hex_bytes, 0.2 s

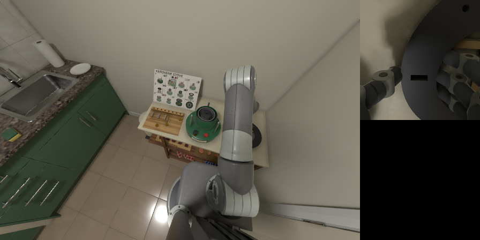R 443 875 487, 0 100 0, 90 0 -43, 46, tips 0 -37 175, 30 40 178, 0 32 178, -30 39 178. Base. Camera 1708, 0 84 54, 100 0 0

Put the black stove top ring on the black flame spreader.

7F9804633800800800CBD800800800800800800800800800800800800800800800
